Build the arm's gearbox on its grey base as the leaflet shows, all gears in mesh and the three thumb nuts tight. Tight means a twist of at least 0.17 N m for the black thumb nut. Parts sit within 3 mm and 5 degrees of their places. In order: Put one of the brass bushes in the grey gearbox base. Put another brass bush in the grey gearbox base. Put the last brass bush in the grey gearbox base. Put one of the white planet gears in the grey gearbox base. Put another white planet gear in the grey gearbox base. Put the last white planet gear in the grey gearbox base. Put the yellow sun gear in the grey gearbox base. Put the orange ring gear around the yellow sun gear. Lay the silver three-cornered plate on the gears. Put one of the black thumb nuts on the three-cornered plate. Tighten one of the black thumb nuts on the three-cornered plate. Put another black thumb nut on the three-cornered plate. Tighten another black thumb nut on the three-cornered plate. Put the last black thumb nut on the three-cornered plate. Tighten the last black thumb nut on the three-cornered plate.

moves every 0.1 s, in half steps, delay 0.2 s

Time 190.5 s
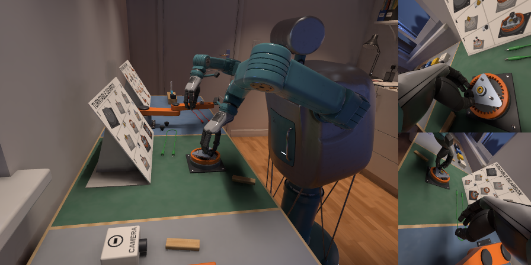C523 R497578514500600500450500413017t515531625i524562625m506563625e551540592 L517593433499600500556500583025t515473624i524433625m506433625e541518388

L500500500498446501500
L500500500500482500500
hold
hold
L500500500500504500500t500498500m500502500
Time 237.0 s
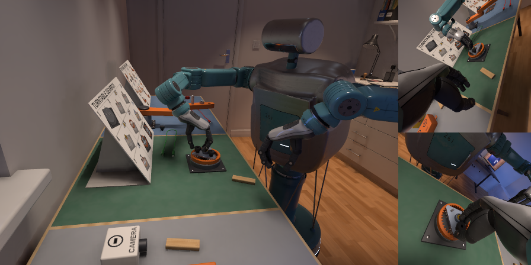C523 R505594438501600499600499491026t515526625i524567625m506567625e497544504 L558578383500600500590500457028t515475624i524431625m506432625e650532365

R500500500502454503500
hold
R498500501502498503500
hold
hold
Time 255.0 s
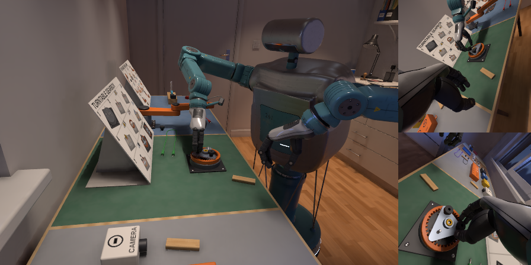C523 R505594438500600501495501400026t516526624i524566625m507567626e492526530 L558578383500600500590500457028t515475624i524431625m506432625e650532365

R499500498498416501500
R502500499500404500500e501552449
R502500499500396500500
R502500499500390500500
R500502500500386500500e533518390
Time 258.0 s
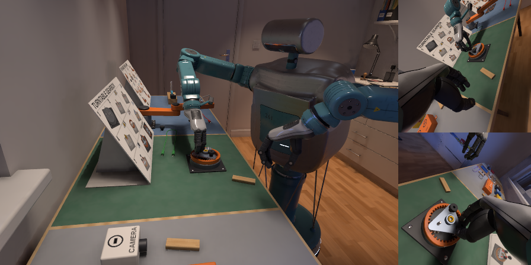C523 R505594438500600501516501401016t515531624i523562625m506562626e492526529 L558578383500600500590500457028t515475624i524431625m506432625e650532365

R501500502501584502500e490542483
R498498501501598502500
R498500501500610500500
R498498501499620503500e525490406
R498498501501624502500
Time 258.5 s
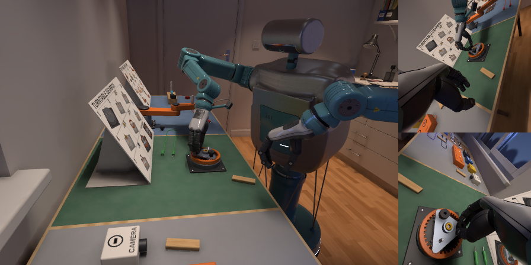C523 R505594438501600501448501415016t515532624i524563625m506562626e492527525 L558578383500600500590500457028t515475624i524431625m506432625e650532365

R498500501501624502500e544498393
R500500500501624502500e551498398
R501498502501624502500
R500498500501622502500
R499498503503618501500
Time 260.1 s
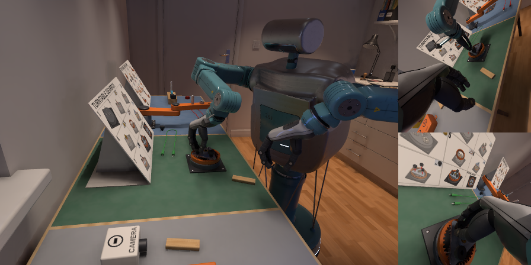C523 R505594438500600501433500574018t517529625i524562625m506561626e509533487 L558578383500600500590500457028t515475624i524431625m506432625e650532365

R498498501501386497500t500497500i500503500m500503500
R500498500500386500500t500498500i500502500
R500498500498386501500t499500500m500502500
R500500500499386498500m500502500e462500597
R500500500499388498500t499501500
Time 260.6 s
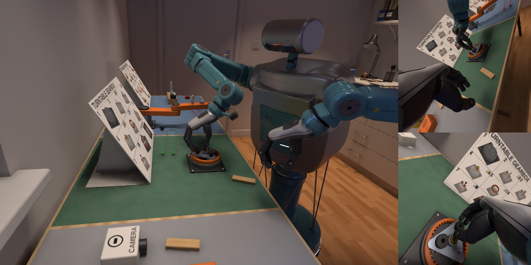C523 R505594438500600501403500476025t517526625i524566625m506566626e498522509 L558578383500600500590500457028t515475624i524431625m506432625e650532365

R500500500499390498500
R498502501499396498500e483512571
R498500501499410498500
R497498499499422498500
R497498499499426498500e494516515
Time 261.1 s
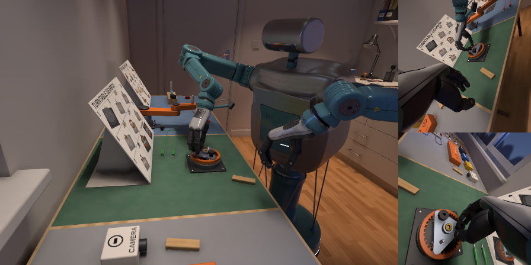C523 R505594438500600501458501409025t516526625i524566625m506567626e493524526 L558578383500600500590500457028t515475624i524431625m506432625e650532365

R497500499500428500500
R497500499498430501500
R499502498500428500500
R500500500500416500500
R502500499500402500500e502552446
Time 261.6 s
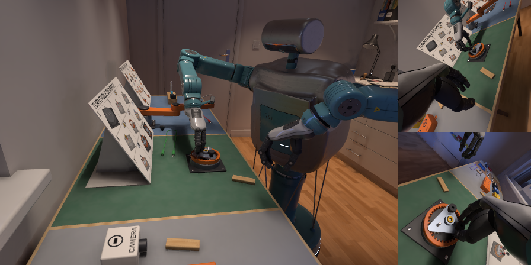C523 R505593438500600500524501403025t516526625i524566625m506567626e491530530 L558578383500600500590500457028t515475624i524431625m506432625e650532365

R500500500500394500500
R502500499500388500500e524526400
R502502499500386500500
R502502499501386502500
R500504500501386502500e562500381
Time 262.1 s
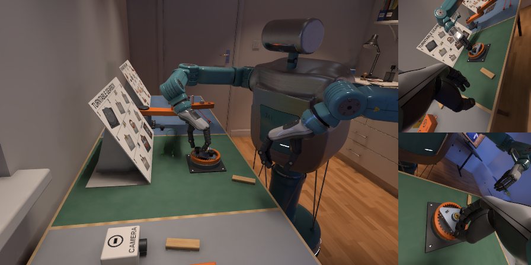C523 R505593438500600500590500456025t516526625i524566625m506567626e492543515 L558578383500600500590500457028t515475624i524431625m506432625e650532365

R500504500502386503500
R500502500502418503500
R500500500504462503500
Rt499501500
hold
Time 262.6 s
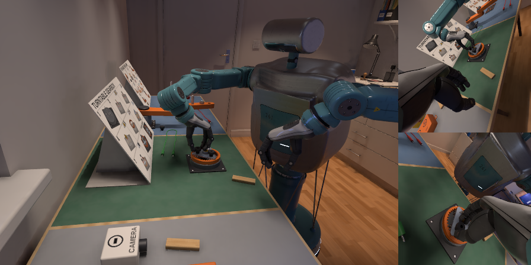C523 R505594438502600499588499547026t516526625i524566625m506567626e507544488 L558578383500600500590500457028t515475624i524431625m506432625e650532365

hold
R499500498499504503500t500502500i500496500m500496500
R499500498499506503500i500495500m500495500
R498500501500512500500t500501500i500495500m500494500
R498500501500526500500t500502500i500499500m500499500
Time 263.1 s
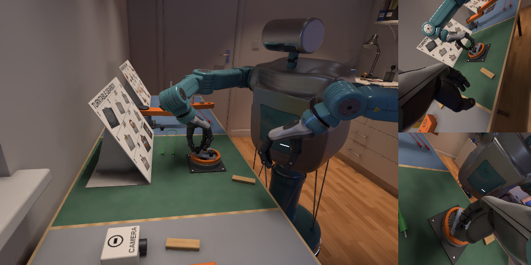C523 R505594438500600500587500550024t515527625i524566626m506567626e508544487 L558578383500600500590500457028t515475624i524431625m506432625e650532365

R500500500500562500500t500507498i499499499m500499498e457498558
R500500500500600500500t501512497i499496499m500496498
R498500501500620500500t501513496i499494498m500495497e433496622
R499498503497624499500t502511497m500495498
R501498502497624499500t503511497i499493498m500494498e460480625
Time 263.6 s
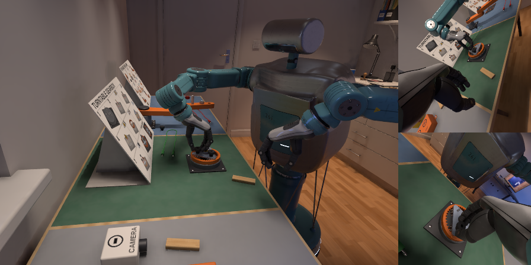C523 R505594437499600501600501509017t514530624i523562625m506563625e500544498 L558578383500600500590500457028t515475624i524431625m506432625e650532365

R500498500499622498500
R500498500499606498500e489450579
R500498500497590499500e500436553
R499498503497582499500
R499498503497576499500e516424512
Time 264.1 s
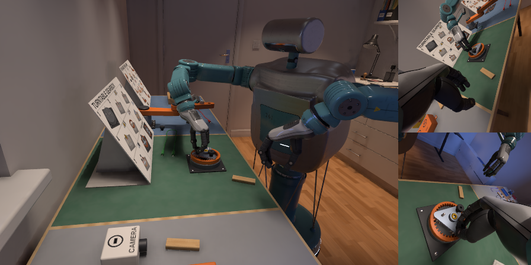C523 R505594437499600501556502417016t514531624i524561625m506563625e490537526 L558578383500600500590500457028t515475624i524431625m506432625e650532365

R499498503497570499500
R501500502500566500500e511466491
R501500502503570501500e496516493
R501500502501584502500e490542483
R498498501499598503500
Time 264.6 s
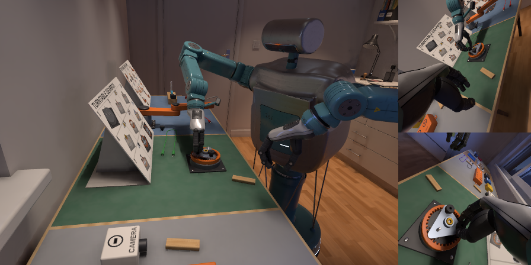C523 R505594438500600500492500400016t514531624i524562625m506563625e493521529 L558578383500600500590500457028t515475624i524431625m506432625e650532365

R498498501499610503500
R498498501501618502500e525492406
R498498501501624502500
R498498501501626502500e544500391
R498498501501624502500e549502399
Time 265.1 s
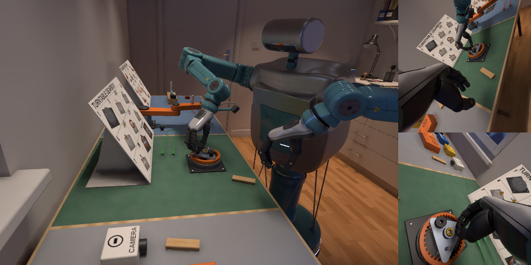C523 R505594438501600500418501443016t515531624i524562626m506562625e495526516 L558578383500600500590500457028t515475624i524431625m506432625e650532365

R500498500501622502500
R501498502501622502500e548520421
R501498502501620502500
R501498502501582502500e523536460
R499498503501534502500
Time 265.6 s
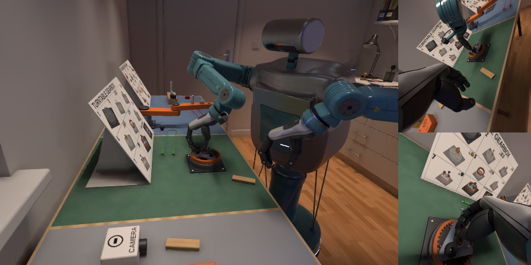C523 R505594437501600500413501550016t516530624i524561625m506561625e506529492 L558578383500600500590500457028t515475624i524431625m506432625e650532365

R499498503500506500500
hold
hold
R498498501500494500500t500508498i499496498m500498499
R500498500500484500500t500501500i500499500m500499500
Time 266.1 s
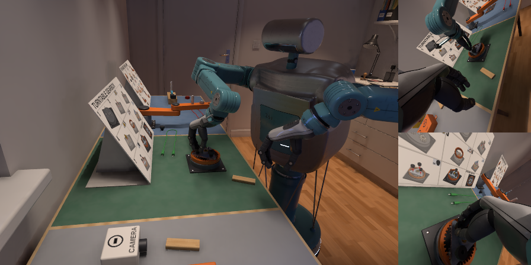C523 R505594437500600500438500578016t516530624i524561625m506561625e509533487 L558578383500600500590500457028t515475624i524431625m506432625e650532365

R498496501498448501500t500499500i500501500m500501500e489464522
R498496501498408501500t500498500i500501500m500502500
R499496503500388500500t500498500i500502500m500502500e468452561
R501498502500386500500t500498500i500503500m500503500
R500498500500386500500
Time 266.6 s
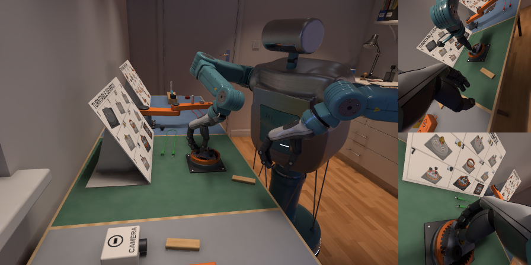C523 R505594438500600500415500552020t517527625i524563625m506562625e507528491 L558578383500600500590500457028t515475624i524431625m506432625e650532365

R500498500499386498500i500502500m500502500
R500498500499386498500t499501500i500502500m500502500
R500500500499388498500t499501500
R500500500500390500500e473512591
R500500500499392498500
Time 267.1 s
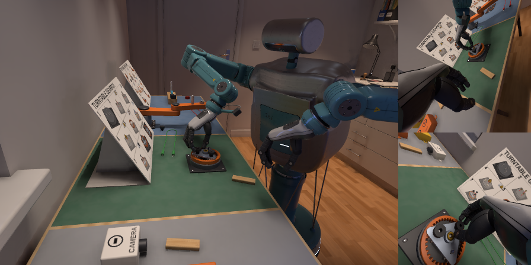C523 R505593438500600500412500453025t516526625i524566625m506566625e496524513 L558578383500600500590500457028t515475624i524431625m506432625e650532365

R500500500499404498500e489506559
R497500499499416498500
R497500499499424498500
R497500499499426498500
R497500499500424500500e493538495
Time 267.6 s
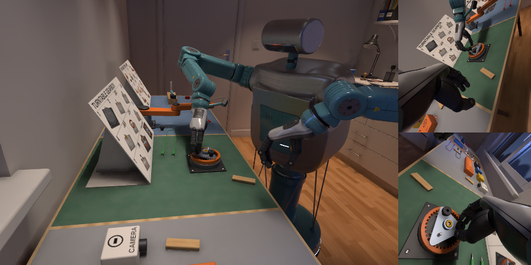C523 R505594438500600501483501401025t516527625i524567625m506567625e492526530 L558578383500600500590500457028t515475624i524431625m506432625e650532365

R499500498500422500500
R500500500500414500500
R500500500499402498500
R500500500499394498500e512538422
R502500499500388500500
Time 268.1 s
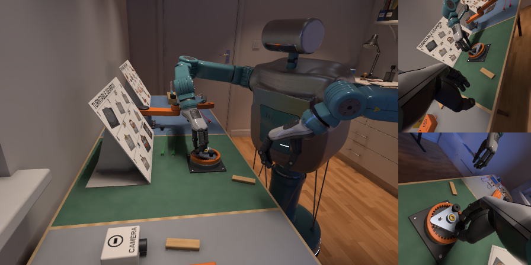C523 R505594438500600501550501414025t516527625i524567625m506567625e490537527 L558578383500600500590500457028t515475624i524431625m506432625e650532365

R502500499499386503500
R502504499501386502500e550506380
R500504500501386502500
R500502500501386502500
R500502500502418503500
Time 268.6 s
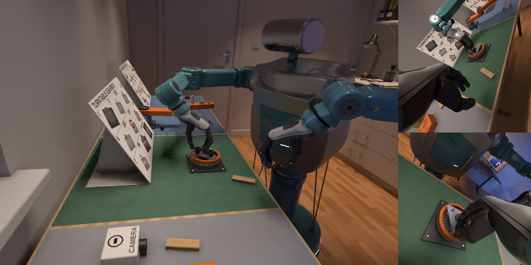C523 R505594438501600499600499495025t516527625i524567625m506567625e497544503 L558578383500600500590500457028t515475624i524431625m506432625e650532365

R500500500502462503500
Rt499500500
hold
hold
R500500500501504502500t500505500i500496500m500497500
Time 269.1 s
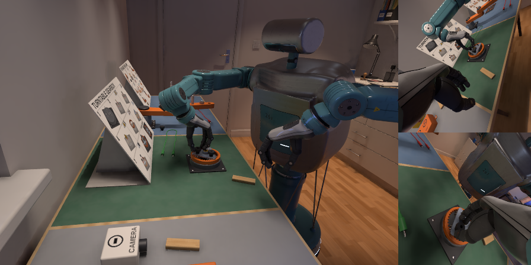C523 R505594438501600499586499551026t515526625i524567625m506567625e508544487 L558578383500600500590500457028t515475624i524431625m506432625e650532365

R500500500501506502500t500506500i500495500m500496500
R498500501500512500500t500501500i500494500m500496501
R500500500500524500500i500495500m500496500e484496520
R500502500500560500500t500505499i499499500m500500499
R498502501500594500500t501510498i499499499m500499499e440500590
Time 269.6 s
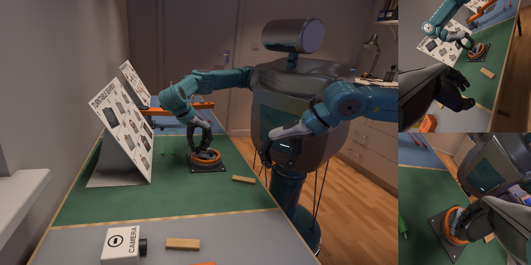C523 R505594438500600500589500546020t515528625i524563626m506563625e507544488 L558578383500600500590500457028t515475624i524431625m506432625e650532365

R498500501500612500500t501513497i499497499m500497499
R500498500500618500500t502512497i499495498m500496498e446494621
R500498500499618498500i499494498m500494498
R500498500497616499500e472474610
R500498500497608499500t504510497
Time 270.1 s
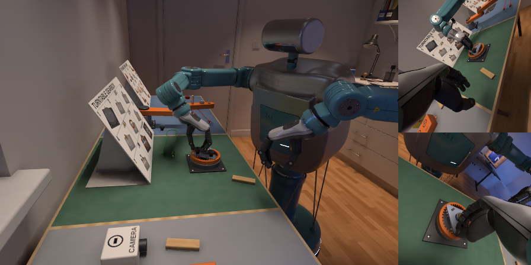C523 R505594438499600501595502469016t514531624i524562625m506563625e494544510 L558578383500600500590500457028t515475624i524431625m506432625e650532365

R500498500497598499500e496440566
R498498501497588499500
R498498501497578499500e512424518
R498498501497572499500
R498498501500570500500e510464497
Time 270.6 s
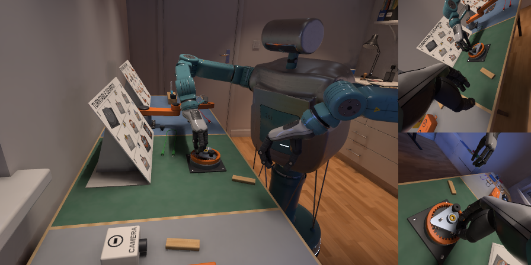C523 R505594438500600501532501405016t513531624i524561625m507564625e491532529 L558578383500600500590500457028t515475624i524431625m506432625e650532365

R498500501501576502500t506510498e497512495
R497498499501584502500t507510498m499492497e490540487
R493498499499576503500
R492498502497544504500
R494498501499516503500
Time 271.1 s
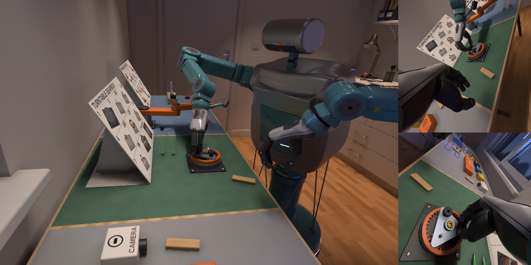C523 R506594437501600501467501406015t514532624i524560625m507566626e492528528 L558578383500600500590500457028t515475624i524431625m506432625e650532365

hold
hold
R495498503501498502500t505508498i499496499m499493497
R495498503501488502500t502503499i499498499m500497499
R497498502500460500500t500499500i500501500m500501500
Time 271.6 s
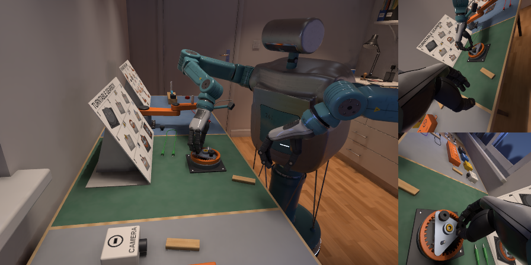C523 R506594437501600500449500414016t514532624i524561625m507564626e492529526 L558578383500600500590500457028t515475624i524431625m506432625e650532365

R497500502500432500500t500499500e496502530
R497498502500420500500t500498500i500501500m500502500
R497498499498420501500t500497500i500501500m500502500
R497500499498422501500t500497500i500502500m500503500
R497502499498420501500m500501500e492572493
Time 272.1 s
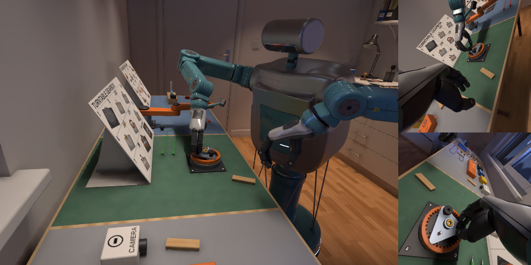C523 R505594438501600501488501401020t514530624i525564626m506567626e491529531 L558578383500600500590500457028t515475624i524431625m506432625e650532365

R500502500500414500500t501498500i499502500e495590475
R501504502500430500500m500499500
R502502499500462500500
Rm500499499
hold
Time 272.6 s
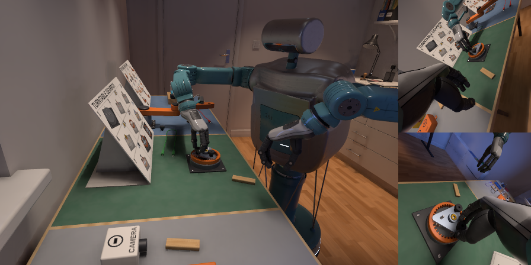C523 R505594438500600500558500418025t514527624i524566625m506568626e490546527 L558578383500600500590500457028t515475624i524431625m506432625e650532365

hold
Rt501505500i500495500m500495500
Rm500496500
Ri500495500m500496500
Rt500504499i500497499m500498499
Rt501515495i499492497m500493497
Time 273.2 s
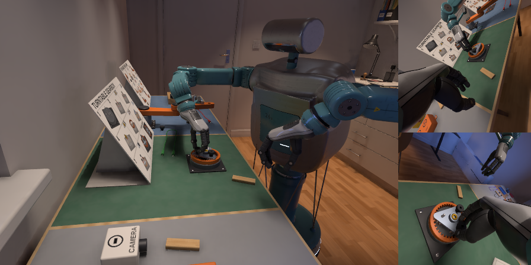C523 R505594438500600500559500420020t515529624i524564626m506564625e490545526 L558578383500600500590500457028t515475624i524431625m506432625e650532365

Rt503526490i498487495m499488494
R501500502500512500500t502522492i498490497m499490496
R500500500500534500500t502520493
R500500500500552500500
R499500498498558501500i499491497
R497500499498556501500t504521493m500488496
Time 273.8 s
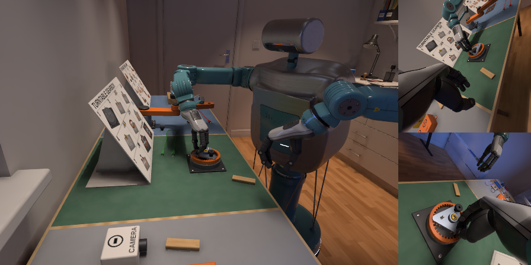C523 R505595438500600501546501411015t513532624i523560625m506564625e490545528 L558578383500600500590500457028t515475624i524431625m506432625e650532365

R496500497500552500500t506523492i499491497m500487495e501470513
R495500498500548500500t507525490m499485493
R496500500500544500500t509526490m499484493
R496500500500542500500t510525490m499485493
R495500498501540502500t510523491
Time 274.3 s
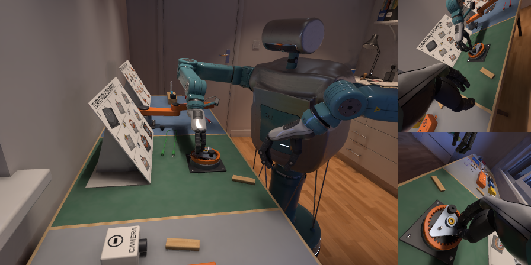C523 R506595438500600500502500400013t510533623i525558624m506564625e490538532 L558578383500600500590500457028t515475624i524431625m506432625e650532365

R495500498501538502500
R495498498500536500500t511522492i497493497e502490487
R493498499500532500500
R494500501501532502500t512521493i497494498m499486494
R494500501501530502500
